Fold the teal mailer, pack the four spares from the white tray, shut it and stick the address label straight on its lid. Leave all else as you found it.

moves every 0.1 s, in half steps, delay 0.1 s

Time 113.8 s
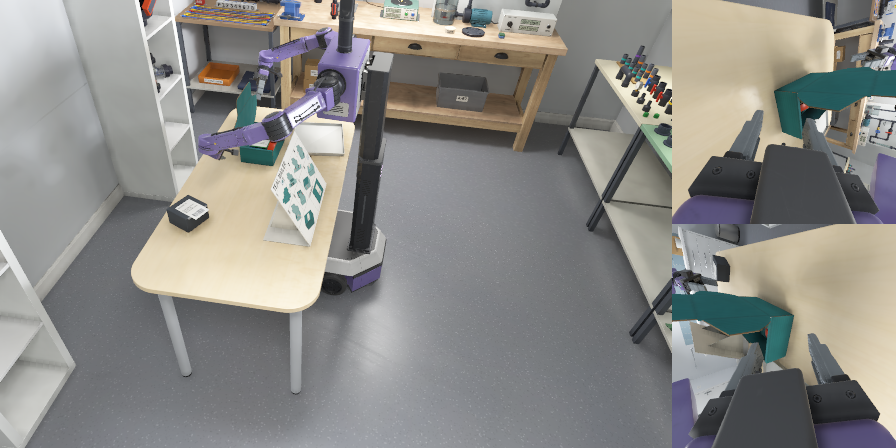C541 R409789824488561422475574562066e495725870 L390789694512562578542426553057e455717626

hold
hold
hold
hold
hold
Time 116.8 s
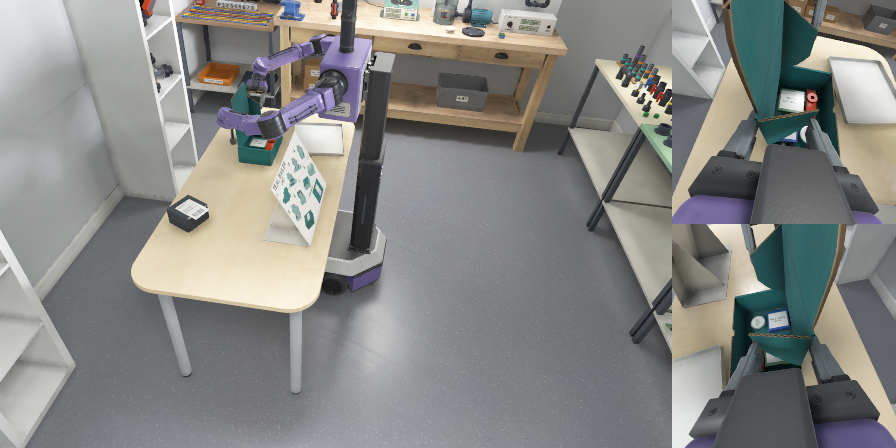C541 R406782780489561422401500514066e484731862 L400782736512562578599500485067e446721635

hold
L500500500500500500500
L500500500
hold
R499500498
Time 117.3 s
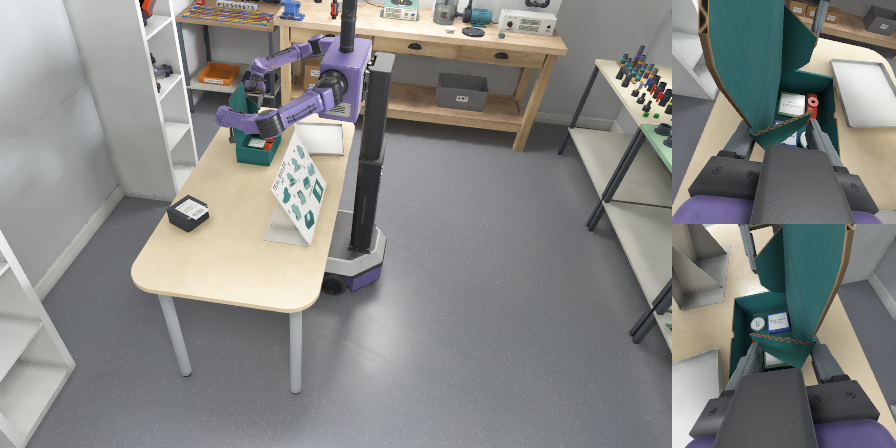C541 R405782779488561422401500515066e483731862 L399782737512562578599500485067e446721636

R488500497500500500460 L487500500500500500460
R465500494500500500460 L466500496500500500460
R454500493500500500460 L455500494500498500460
R462500494500500500490 L465500494500498500480
R480500498500500500492 L482500496
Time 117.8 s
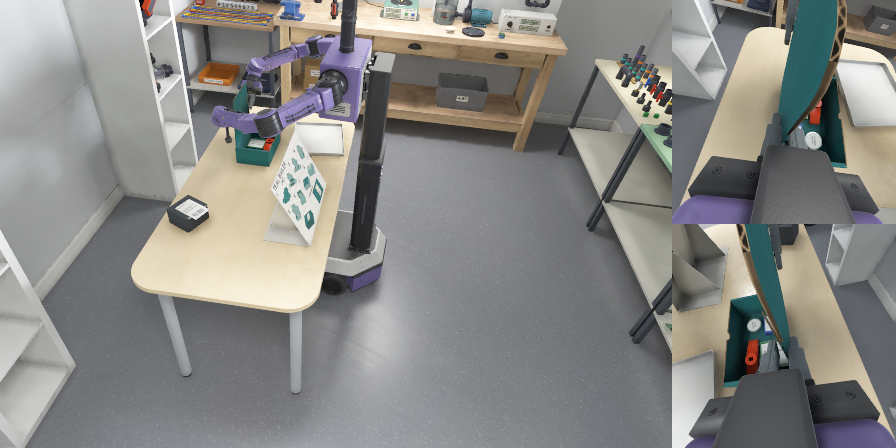C541 R399782778489561422401500514018e479732858 L393782737512561578599500485010e444721638

hold
R502500499500500500496
hold
hold
hold
R503496520501502502540 L496496478500498500540
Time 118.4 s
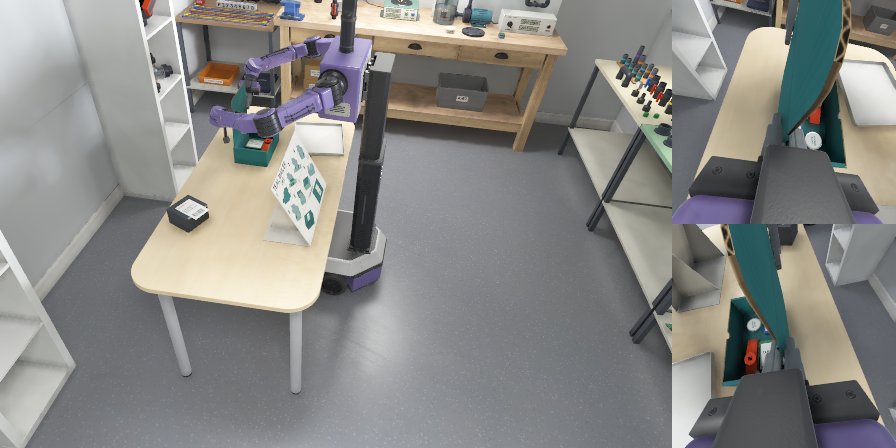C541 R399782778489561422401500514008e478732858 L393782736512562578599500485010e443721639

R506490543501502502540e522498518 L492492453500498500540
R506470576501502502540 L487488419500498500540
R506446589503502500540 L481490404498498501516
R497416578516510498540 L457508419494498502500
R488392547532518495513e507424525 L434532455488498501500
